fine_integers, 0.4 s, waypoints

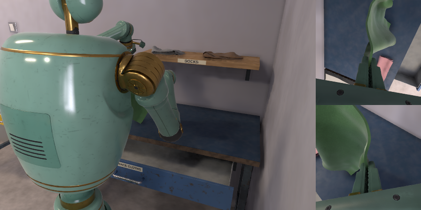R 592 -52 975, 59 53 -61, 77 -61 22, 3. L 587 95 1105, 28 4 -96, -96 -1 -28, 3. Base. Camera -543 -535 1390, 86 35 -36, 38 -92 2
59178,-5165,97483,-23289,-12824,-12694,322,58701,9539,110484,-20732,20315,-2560,315,0,0,0

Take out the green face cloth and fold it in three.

60155,-6278,99668,-23465,-15265,-11516,397,59634,10455,110042,-20706,20474,-3262,394,6,31,-1
